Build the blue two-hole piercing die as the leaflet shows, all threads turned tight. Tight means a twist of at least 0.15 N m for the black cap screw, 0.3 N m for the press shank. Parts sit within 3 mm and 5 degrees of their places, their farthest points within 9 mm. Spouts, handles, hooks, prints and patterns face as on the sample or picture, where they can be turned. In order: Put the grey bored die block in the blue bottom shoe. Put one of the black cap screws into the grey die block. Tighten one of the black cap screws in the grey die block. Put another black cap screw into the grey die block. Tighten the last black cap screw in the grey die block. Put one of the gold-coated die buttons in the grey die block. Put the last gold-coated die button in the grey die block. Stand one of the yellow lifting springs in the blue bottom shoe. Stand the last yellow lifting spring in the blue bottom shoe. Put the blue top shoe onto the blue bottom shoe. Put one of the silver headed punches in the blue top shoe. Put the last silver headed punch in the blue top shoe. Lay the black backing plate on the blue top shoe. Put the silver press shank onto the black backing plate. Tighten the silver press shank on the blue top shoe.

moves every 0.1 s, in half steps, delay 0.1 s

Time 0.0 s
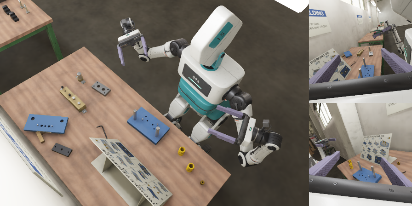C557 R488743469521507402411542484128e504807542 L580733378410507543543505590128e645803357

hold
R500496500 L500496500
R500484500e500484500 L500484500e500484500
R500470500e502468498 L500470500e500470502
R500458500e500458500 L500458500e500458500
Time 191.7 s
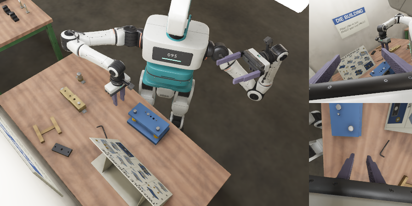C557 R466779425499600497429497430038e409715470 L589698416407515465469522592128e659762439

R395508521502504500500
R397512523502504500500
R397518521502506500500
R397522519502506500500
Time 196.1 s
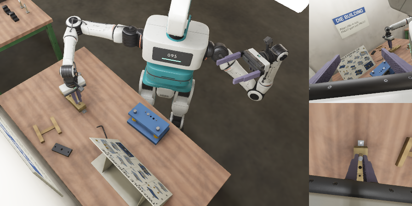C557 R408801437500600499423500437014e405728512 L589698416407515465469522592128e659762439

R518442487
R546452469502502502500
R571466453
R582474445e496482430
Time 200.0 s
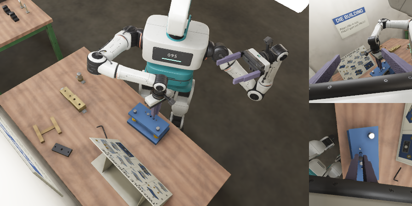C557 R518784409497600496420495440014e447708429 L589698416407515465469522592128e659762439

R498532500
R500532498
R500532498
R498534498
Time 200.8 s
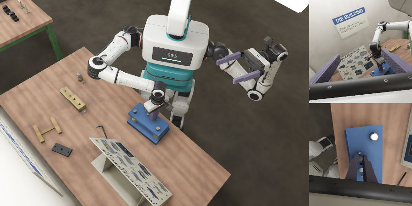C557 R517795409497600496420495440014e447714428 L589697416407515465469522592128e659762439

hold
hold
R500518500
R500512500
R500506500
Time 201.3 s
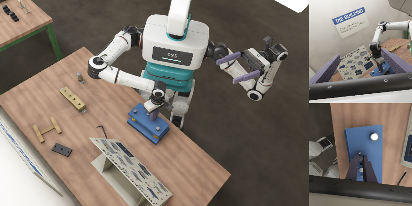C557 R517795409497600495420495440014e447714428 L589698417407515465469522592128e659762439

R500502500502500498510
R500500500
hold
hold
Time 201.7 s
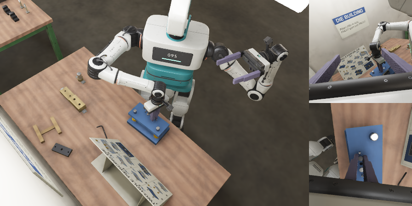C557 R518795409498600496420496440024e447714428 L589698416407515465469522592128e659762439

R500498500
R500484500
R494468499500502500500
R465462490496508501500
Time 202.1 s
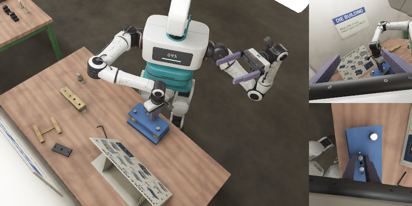C557 R517792409498600496420496440024e447714428 L589697416407515465469522592128e659762439

R433464478491516503500e449472536
R408472468487520502500
R400480467487522502540
R397486464487524502540
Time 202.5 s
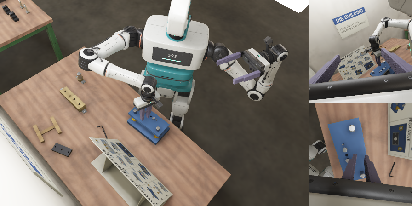C557 R502785404496599490413491451024e437709435 L589698416407515465469522592128e659762439

R397490464487524502540
R397496464486524502540
R397498464486522502540
R397502464486522502540e456512555
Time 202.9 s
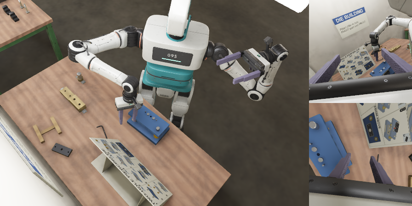C557 R479784396493598481406487469071e422711448 L589697416407515465469522592128e659762439

R397506464486524500540e460510556
R397510464486524500523
R396512466486522500500
R398516466484522499500
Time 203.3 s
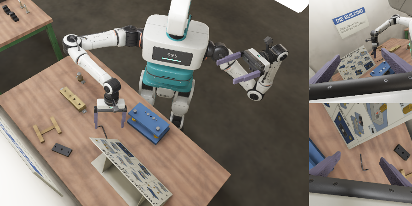C557 R456785388489595472402485487123e413714461 L589698416407515465469522592128e659762439

R399518464484522497500
R399520464484522497500
R399522464484522497500
R401526465483522495500
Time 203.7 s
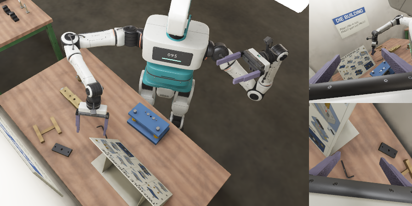C557 R433789380486592463401487505123e408719470 L589698416407515465469522592128e659762439

R403530465483522495500e492514523
R402534467483520495500e496510513
R404534465483520495500
R408536468483520495500
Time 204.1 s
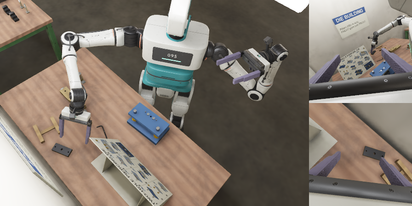C557 R411796373483588455403493523123e407723475 L589698416407515465469522592128e659762439

R414536469485518495500
R435528477489514496500
R460516485490508496500
R483506491494504499500
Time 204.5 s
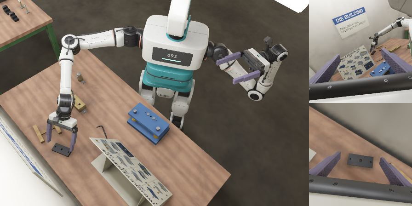C557 R394803367481584449406499535123e407727475 L589697416407515465469522592128e659762439

R494502497
hold
hold
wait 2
R502500498
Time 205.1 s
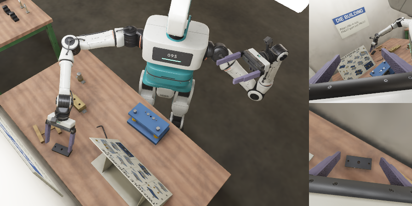C557 R393804367480583448407500536123e407727474 L589698416407515465469522592128e659762439

hold
hold
hold
R502514500
R502530500
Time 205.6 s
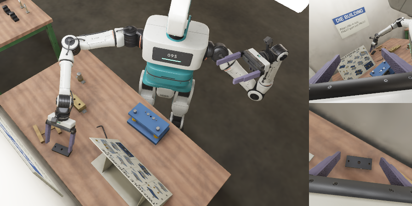C557 R393804367480583447407500536123e407727474 L589698416407515465469522592128e659762439

R502548500
R500558500
R500550502
R500532500
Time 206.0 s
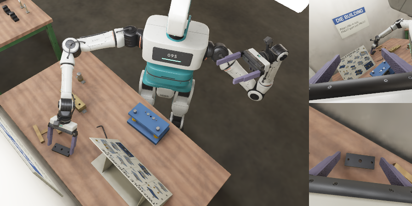C557 R394813367480583448407500536123e407730472 L589698416407515465469522592128e659762439

R500514500
hold
hold
hold
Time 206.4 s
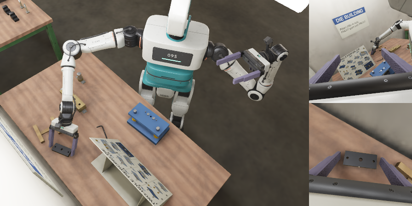C557 R394818367480583448406500535123e408732471 L589698416407515465469522592128e659762439

hold
hold
R498500500
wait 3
R500500500500500500460
R500500500500500500460
R500500500500500500460
hold
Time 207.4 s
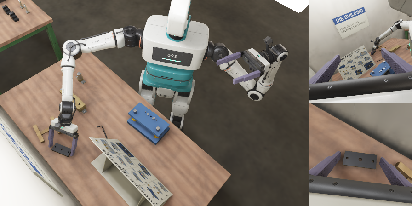C557 R393818367480583447407500536123e408732471 L589698416407515465469522592128e659762439

R500500500500500500460
R500500500500500500490
R500490500500500500490
R500474500500500500490
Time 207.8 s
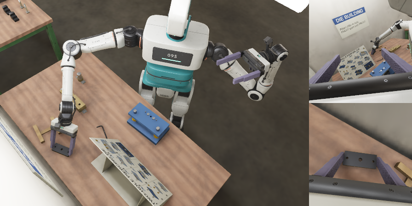C557 R394818367480583448407500536100e408732471 L589698416407515465469522592128e659762439

R512448502
R533426510498504500500e490468523
R552412519
R563414523500506500500
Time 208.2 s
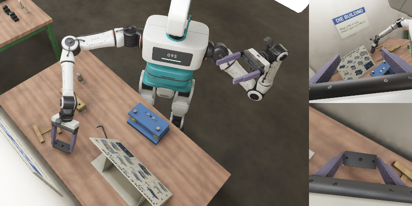C557 R398806368479583448407500537100e407728474 L589697416407515465469522592128e659762439

R569418526500506500500
R571418524498506502500
R571420526498506502500
R573422527498506500500
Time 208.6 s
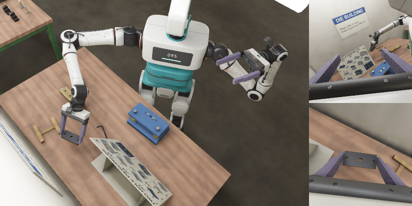C557 R413788374476582448409500541100e405723479 L589698416407515465469522592128e659762439

R576424527
R580428530500504500500
R584434531500506500500e511470473
R586440531498506500500e513466470
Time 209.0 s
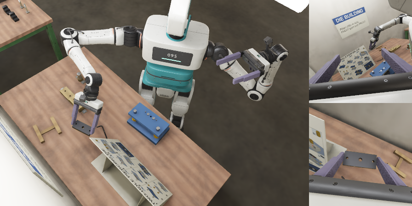C557 R429772380474582449411500545100e406720479 L589698416407515465469522592128e659762439

R590446532498506500500e517466462
R594452534500506500500e523466451
R596460535500506502500e530462442
R599468535498506502500e537458437
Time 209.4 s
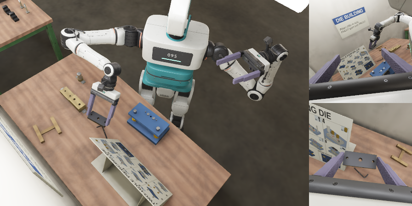C557 R449762388471581450413500549100e409712470 L589698416407515465469522592128e659762439

R601474538498506500500e546458433
R603482540500506500500e555458428
R603490538500506500500e568458424
R603496538500506500500e580456426
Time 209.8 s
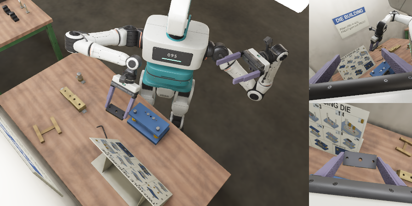C557 R471757396469581450415500553100e419703456 L589698416407515465469522592128e659762439

R603500538500506500500e594444435
R601504538498506502500e606430449
R599514537498506502500e615438457
R595528537500506500500e615468455
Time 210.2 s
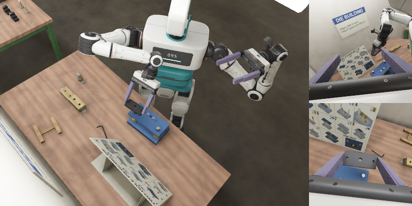C557 R493758404465580451418500557100e440691441 L589698416407515465469522592128e659762439

R586546533500506500500e610496452
R573566527500506500500
R550582519498504500500
R525592510498504500500
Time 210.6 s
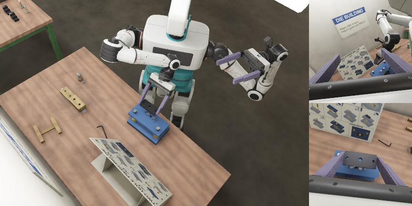C557 R511770410462580453421499561100e465689431 L589698416407515465469522592128e659762439

R509582506500504500500
R502558502
R500532500
hold
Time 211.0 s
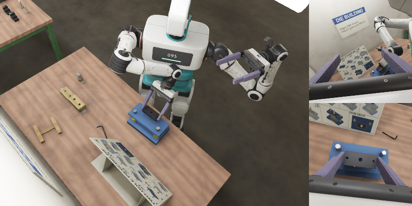C557 R513786411461579453423500563100e474698425 L589698416407515465469522592128e659762439

hold
hold
hold
R500508502
R500518502500500498500
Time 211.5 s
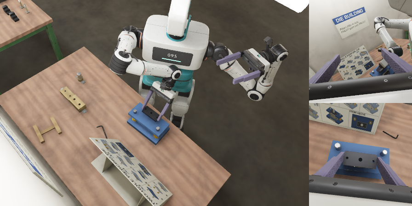C557 R513787411462579453422500563100e474699424 L589698416407515465469522592128e659762439

R502520500
R500516500
R498518500
R498520498
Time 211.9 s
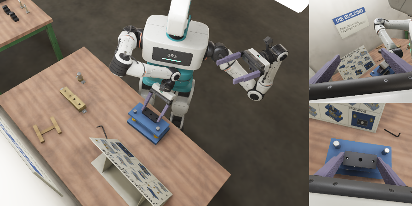C557 R513791411462580453422500563100e475701423 L589698416407515465469522592128e659762439

R497520495
R497520495
R495522495
hold
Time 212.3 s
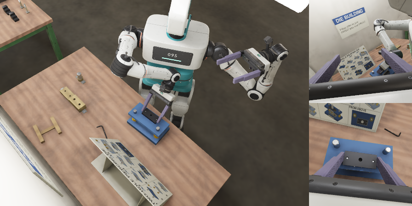C557 R513793411462579453423500563100e476703423 L589697417407515465469522592128e659762439

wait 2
R497516495
R498510498
R500504498
R500502500500500498510
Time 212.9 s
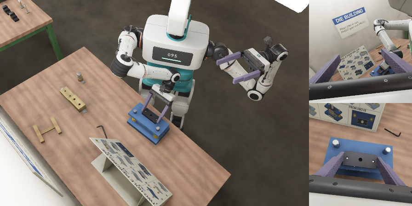C557 R513793411462579453423500563100e476703423 L589698417407515465469522592128e659762439

R500500500500500498508
hold
hold
hold
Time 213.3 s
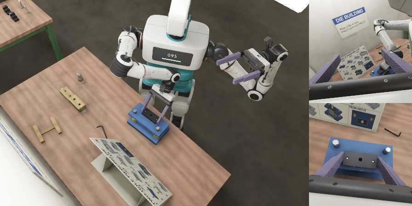C557 R513793411462580453423500563108e476703423 L589698416407515465469522592128e659762439

hold
R502498500
R502484500
R502472500502500498500e490476509
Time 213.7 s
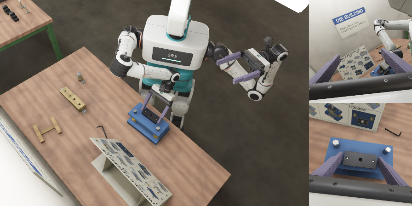C557 R513792411462580453423501563108e475703423 L589697416407515465469522592128e659762439

R502476502512500492500
R500488502521500483460
R500498502526500478460
R502502502528500476460
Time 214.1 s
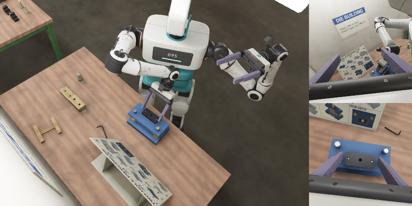C557 R513788411468586460423500563108e467699425 L589698416407515465469522592128e659762439

R504504503528500476500
R504504503528500476500
R502502502526498478460
R502502502524498480460
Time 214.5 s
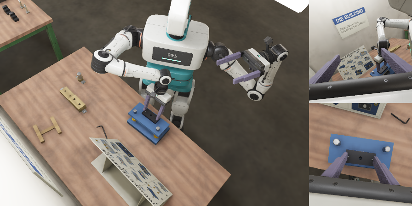C557 R513788412482596477423501563080e452704428 L589698416407515465469522592128e659762439

R502502502519500485460
R500502502514500490460
R500508500507500495472
R500518500
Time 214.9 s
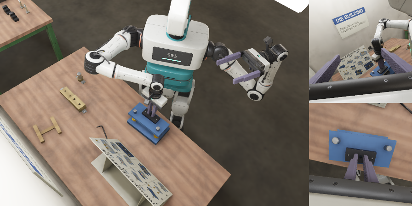C557 R514789412496600494422501563006e444709431 L589698416407515465469522592128e659762439

R500522500
R500522500
R498524500
R498532500
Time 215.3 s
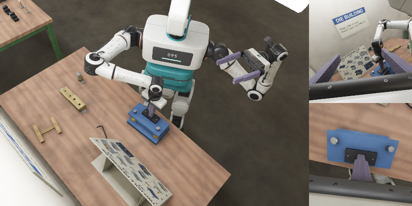C557 R514791412497600495422501563000e443711430 L589697416407515465469522592128e659762439

R498538498
R498544498
hold
hold
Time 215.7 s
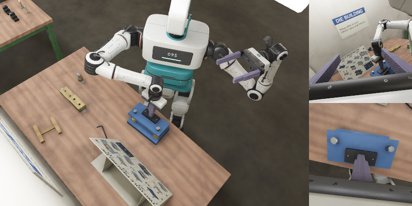C557 R514791412497600495422501563000e444711430 L589697417407515465469522592128e659762439

R498528500
R498508502
R491474505500494500500
R478440508500484500500
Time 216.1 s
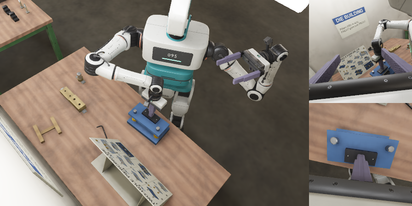C557 R513791412496600495422500562000e444711430 L589698416407515465469522592128e659762439

R463440514500474500500
R451466516502466500540
R443482515504464501540e448494542
R440488516502464500540
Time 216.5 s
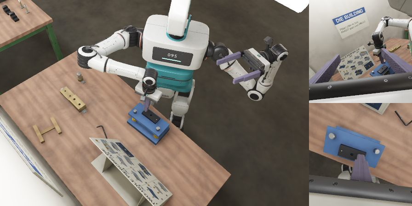C557 R506781415497600495412500547000e436707437 L589697416407515465469522592128e659762439

R438492520502462502540
R436496519502462502532
R434498517502462502500
R434500517502462502500
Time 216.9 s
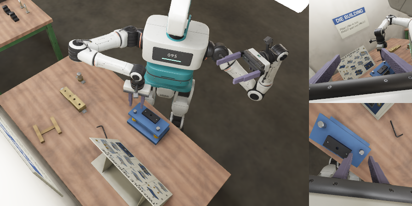C557 R492779419498600495402499521049e423709448 L589697416407515465469522592128e659762439

R434500519504462503500
R434500519504462503500
R433500521502462502500
R434500519502462500500
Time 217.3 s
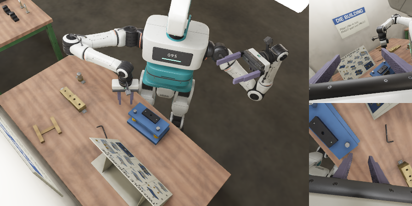C557 R478779423498600496400498492049e413713461 L589697416407515465469522592128e659762439

R434502519502462500500
R433502521502462502500
R433502523502462502500
R435502523502464502500
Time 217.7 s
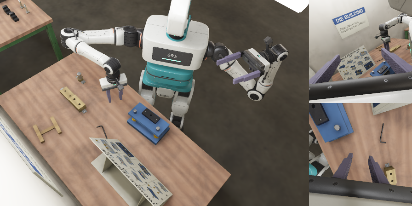C557 R463779427499600497407497464049e406718477 L589697416407515465469522592128e659762439

R437504524502464502500
R437504526502462502500
R438504530502462500500
R440506532502462500500
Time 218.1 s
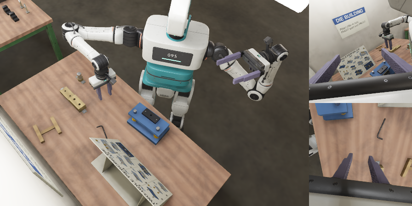C557 R447780434499600497423497436049e404723493 L589698416407515465469522592128e659762439

R441508535502462502500
R443510537502462502500
R445510539502460500500
R446512541502460500500e517524566
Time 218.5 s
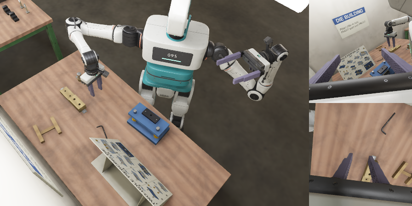C557 R434782442499600498444498417049e404727509 L589698416407515465469522592128e659762439

R450514544502462502500
R451514546500464502500
R453514551502462500500
R457516551502462500500
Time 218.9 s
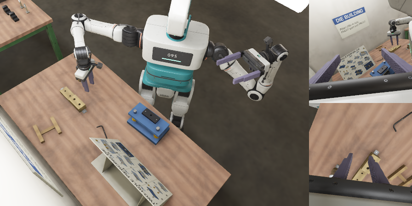C557 R423785452499600498470498405049e409732524 L589698416407515465469522592128e659762439

R461518552502462502500
R462518554502462500500
R464518555502462500500
R464518555500462500500e537500555
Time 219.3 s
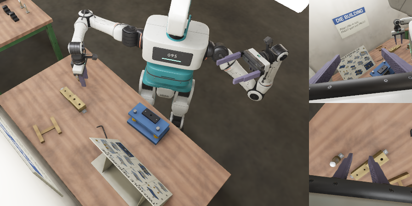C557 R415788464500600499499499400049e415735537 L589698416407515465469522592128e659762439

R466518557500462500500
R466520557502462502500
R466520557502462502500
R468520557502462500500
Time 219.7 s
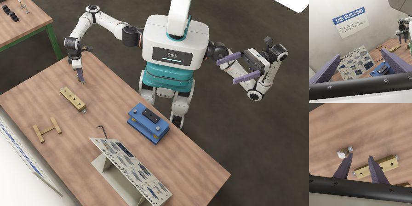C557 R408792475500600499524499403049e424735548 L589698416407515465469522592128e659762439

R468520557502462500500e535508532
R471518552500464500500
R477514539500474500500
R485508526502484500500
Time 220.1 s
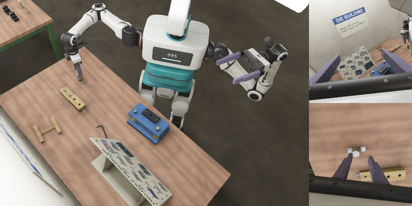C557 R400797488500600499552499415049e432736556 L589698416407515465469522592128e659762439

R492504513502492500500
hold
hold
hold
R500512498
